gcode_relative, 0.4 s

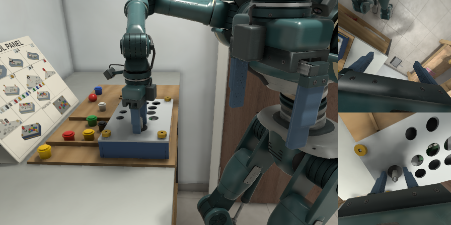R 423 -78 78, 1 0 -100, -51 -86 0, 45. L 335 290 256, 0 0 -100, 0 100 0, 110. Base. Camera 546 537 401, -29 -86 -42, -95 32 -1

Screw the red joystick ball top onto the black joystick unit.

T1 G91 G1 X1.0 Y-3.1 Z41.4 A0.0 B0.1 C1.0 S45.4
